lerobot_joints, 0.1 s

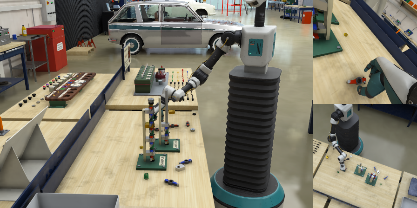R joints 5 33 75 13 -50 41, 449 -531 791, 4 4 -100, 78 -63 0, 31, tips 15 15 124, 15 79 125, 6 43 74, -10 40 66, -21 40 59. Torso joints 411. Base. Camera 2194 287 1587, -86 -40 -32, -42 91 -1
{"j1.pos": 5.3, "j2.pos": 33.5, "j3.pos": 74.8, "j4.pos": 12.7, "j5.pos": -49.8, "j6.pos": 40.5, "grip.pos": 33, "thumb_x.pos": 14.9, "thumb_y.pos": 14.8, "thumb_z.pos": 124.2, "index_x.pos": 15.0, "index_y.pos": 78.8, "index_z.pos": 125.3, "middle_x.pos": 6.1, "middle_y.pos": 43.3, "middle_z.pos": 74.0, "ring_x.pos": -10.2, "ring_y.pos": 40.2, "ring_z.pos": 66.2, "little_x.pos": -21.3, "little_y.pos": 39.5, "little_z.pos": 59.2, "t1.pos": 411.3, "forward.pos": 0.0, "left.pos": 0.0, "turn_left.pos": 0.0}

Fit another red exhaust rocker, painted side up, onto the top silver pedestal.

{"j1.pos": 1.0, "j2.pos": 37.5, "j3.pos": 77.3, "j4.pos": 22.3, "j5.pos": -44.2, "j6.pos": 43.7, "grip.pos": 33, "thumb_x.pos": 14.6, "thumb_y.pos": 14.8, "thumb_z.pos": 124.2, "index_x.pos": 15.2, "index_y.pos": 79.1, "index_z.pos": 124.8, "middle_x.pos": 6.6, "middle_y.pos": 43.6, "middle_z.pos": 73.8, "ring_x.pos": -10.2, "ring_y.pos": 39.9, "ring_z.pos": 66.2, "little_x.pos": -21.6, "little_y.pos": 39.7, "little_z.pos": 58.8, "t1.pos": 411.3, "forward.pos": 0.2, "left.pos": 0.0, "turn_left.pos": 0.0}
